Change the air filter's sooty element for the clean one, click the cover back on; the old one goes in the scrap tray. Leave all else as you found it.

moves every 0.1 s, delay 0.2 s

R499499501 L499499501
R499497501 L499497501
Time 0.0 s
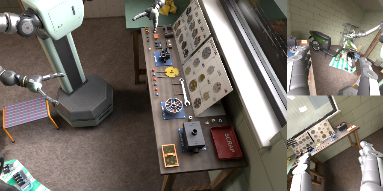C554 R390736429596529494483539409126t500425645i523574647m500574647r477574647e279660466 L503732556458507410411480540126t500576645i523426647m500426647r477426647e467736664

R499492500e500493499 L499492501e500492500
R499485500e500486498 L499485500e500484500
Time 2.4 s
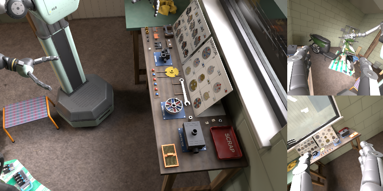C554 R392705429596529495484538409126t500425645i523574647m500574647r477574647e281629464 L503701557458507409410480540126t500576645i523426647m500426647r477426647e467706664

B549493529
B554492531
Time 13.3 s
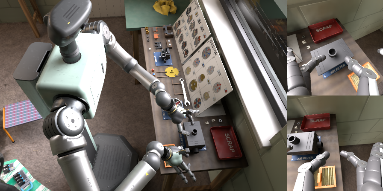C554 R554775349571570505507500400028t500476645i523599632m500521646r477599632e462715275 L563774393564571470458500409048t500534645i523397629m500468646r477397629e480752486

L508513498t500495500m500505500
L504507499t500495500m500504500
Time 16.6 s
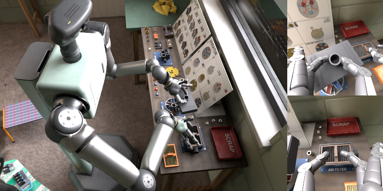C554 R565776391572569506509499400028t500476645i523599632m500521646r477599632e497716307 L560765435568571482475500403022t500520644i523413641m500481646r477413641e451760481

hold
R499499499
hold
R499499499
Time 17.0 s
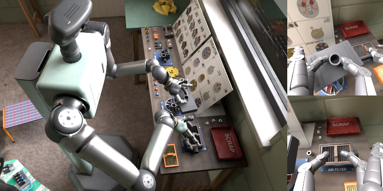C554 R565776390572569506509499400028t500476645i523599632m500521646r477599632e497716307 L560765435568571482475500403022t500520644i523413641m500481646r477413641e451760481

hold
hold
R503508501501500499500t500501500i500504497m500499500r500504497
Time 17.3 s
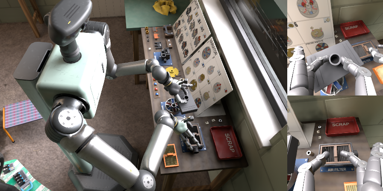C554 R565776390572569506509499400028t500476645i523599632m500521646r477599632e497716306 L560765435568571482475500403022t500520644i523413641m500481646r477413641e451760481

R507518502t500504500m500496500e509489505
R508520501e510490507
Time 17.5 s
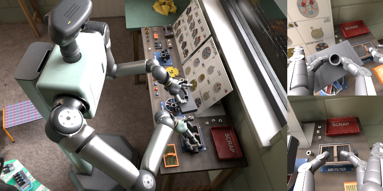C554 R565776390572569507509500400028t500476645i523599632m500521646r477599632e497715306 L560765435568571482475500403022t500520644i523413641m500481646r477413641e451760481

R506518500t500504500m500495500e509491508
R503516500t500504500m500495500
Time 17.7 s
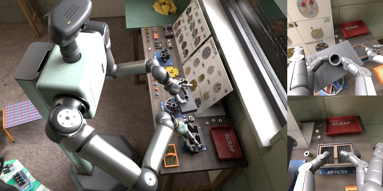C554 R567781391573568507509500400024t500478645i523602630m500519646r477602630e499713307 L560765435568571482475500403022t500520644i523413641m500481646r477413641e451760481

R501513500t500504500m500495500
R500507500t500504500m500495500
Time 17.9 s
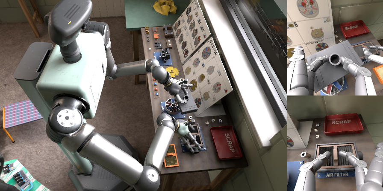C554 R568785391573568507509500400019t500480645i523602629m500517646r477602629e501711309 L560765435568571482475500403022t500520644i523413641m500481646r477413641e451761480

Rt500504500m500495500
Rt500504500m500501500
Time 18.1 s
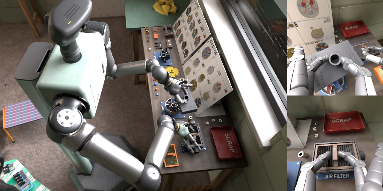C554 R569788391573568507509500400014t500483645i523602629m500514647r477602629e502711310 L560765435568571482475500403022t500520644i523413641m500481646r477413641e451761481

Rt500504501m500501500
R499499500t500504500
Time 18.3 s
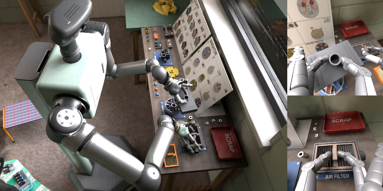C554 R569788391573568507509500400011t500485645i523602629m500513647r477602629e502711310 L560765435568571482475500403022t500520644i523413641m500481646r477413641e451761481

R499493500t500506497i500498502m500487495r500498502
R500485499t500512493i500495504m500475488r500495504
R503478499t500513494i500494505m500475488r500494505
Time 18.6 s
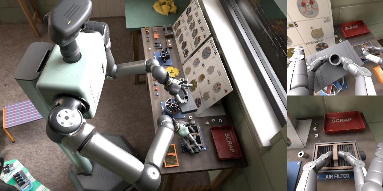C554 R569788391573568507509500400011t500486645i523602629m500514647r477602629e502711310 L560765435568571482475500403022t500520644i523413641m500481646r477413641e451761481

R508475499t500507497i500494505m500486494r500494505
R525482499t500509496i500494505m500484493r500494505
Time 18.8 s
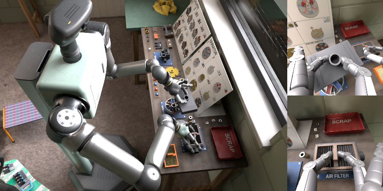C554 R569785391573568507509500400007t500487644i523601631m500512646r477601631e501711309 L560765435568571482475500403022t500520644i523413641m500481646r477413641e451761481

R541492498t500512495i500494505m500481491r500494505 Lt500464479i500499499m500552460r500499499
R549498498t500514494i500494505m500478489r500494505
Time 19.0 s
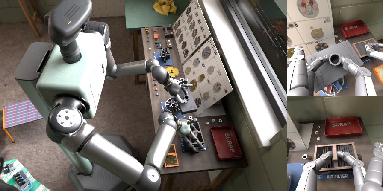C554 R571780390573568507509500400007t500487644i523597634m500511646r477597634e501710309 L560765435568571482475500403022t500520644i523413641m500481646r477413641e451761481

R549501498t500516492m500475487e515486522
R546508499t500517491m500472485e515487526
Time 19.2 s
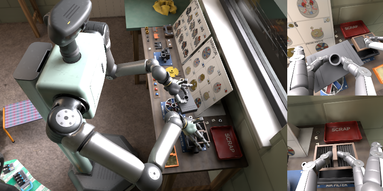C554 R580778390573568507509500400007t500487644i523593637m500511646r477593637e504708311 L560765435568571482475500403022t500520644i523413641m500481646r477413641e451761481

R540514500501499499500t500518491m500471484e514489529
R528517500501498499500e509497525
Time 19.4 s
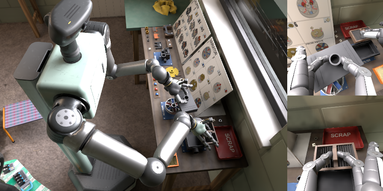C554 R591779390573568507509500400006t500487644i523590640m500511646r477590640e507705316 L560765435568571482475500403022t500520644i523415643m500481646r477415643e451760481

R516515500500498499500i500501499r500501499e505500518
R506509500e503500512
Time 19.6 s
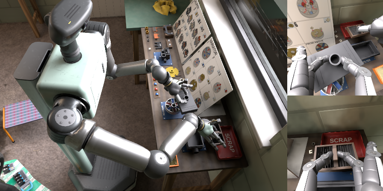C554 R600782390573568508510501400006t500487644i523588641m500511646r477588641e510703322 L560765435568571482475500403022t500520644i523416643m500481646r477416643e451761481

hold
R498499499
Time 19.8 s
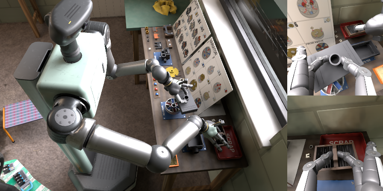C554 R604786390573568509511501401006t500487644i523587641m500511646r477587641e511703326 L560765436568571482475500403022t500520644i523416643m500481646r477416643e451761480

hold
hold
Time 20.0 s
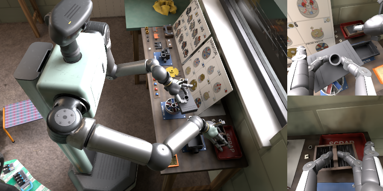C554 R605786390573568509511501401006t500487644i523585643m500511646r477585643e511702327 L560765435568571482475500403022t500520644i523416643m500481646r477416643e451761481

hold
R506500499500501500500
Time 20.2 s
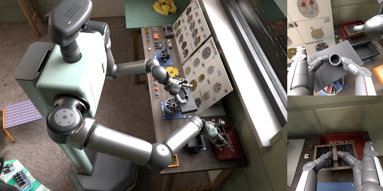C554 R605787390573568509511501401006t500487644i523584643m500511646r477584643e511702327 L560765435568571482475500403022t500520644i523416643m500481646r477416643e451761481

R514501499499502500500
R519505499498504499500
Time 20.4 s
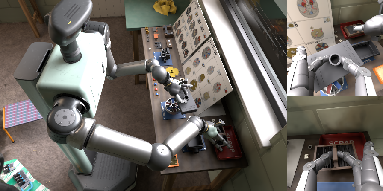C554 R605787390573568509511501401006t500487644i523584643m500511646r477584643e511702327 L560765435568571482475500403022t500520644i523416643m500481646r477416643e451761481

R520510499498504499500
R513515499499503499500e501507529
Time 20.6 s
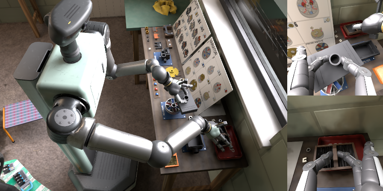C554 R609787389573568507509500400006t500487644i523584643m500511646r477584643e512703330 L560765435568571482475500403022t500520644i523416643m500481646r477416643e451761481

R504517499e499507521
R499514499
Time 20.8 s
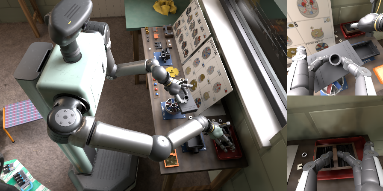C554 R614791389574568504506498400006t500487644i523584643m500511646r477584643e512705336 L560765435568571482475500403022t500520644i523416643m500481646r477416643e451761481

R498509499
R498504500
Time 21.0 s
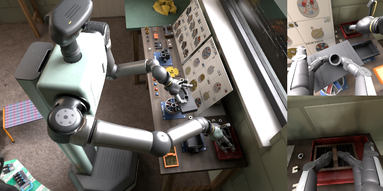C554 R615795389574567503505498400006t500487644i523584643m500511646r477584643e512706341 L560765436568571482475500403022t500520644i523416643m500481646r477416643e451761480

R498501499
hold
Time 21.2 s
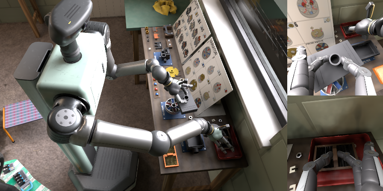C554 R615796389574567503505498400006t500487644i523584643m500511646r477584643e512708342 L560765435568571482475500403022t500520644i523416643m500481646r477416643e451761480

hold
hold
